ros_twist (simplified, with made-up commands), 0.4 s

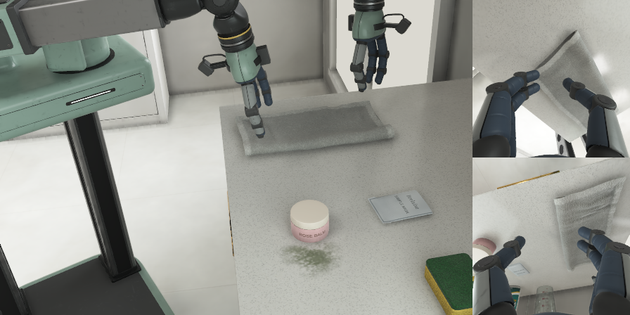R 446 390 110, 6 19 -98, -82 57 6, 83, tips 0 -51 146, 12 49 147, -12 50 147. L 436 658 92, 12 -7 -99, 40 -91 11, 36, tips 0 27 145, 12 -26 147, -12 -26 147. Camera 1273 -81 641, -75 37 -55, 49 86 -9

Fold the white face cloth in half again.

right_twist: {linear: {x: 0.175, y: -0.058, z: 0.000}, angular: {x: 0.12, y: -0.19, z: -0.20}}
right_gripper: {position: 0.083}
right_thumb: {thumb_x: 0.000, thumb_y: 0.000, thumb_z: 0.000}
right_index: {index_x: 0.000, index_y: 0.000, index_z: 0.000}
right_middle: {middle_x: 0.000, middle_y: 0.000, middle_z: 0.000}
left_twist: {linear: {x: 0.030, y: -0.010, z: -0.012}, angular: {x: 0.09, y: 0.05, z: -0.69}}
left_gripper: {position: 0.036}
left_thumb: {thumb_x: 0.000, thumb_y: 0.000, thumb_z: 0.000}
left_index: {index_x: 0.000, index_y: 0.000, index_z: 0.000}
left_middle: {middle_x: 0.000, middle_y: 0.000, middle_z: 0.000}
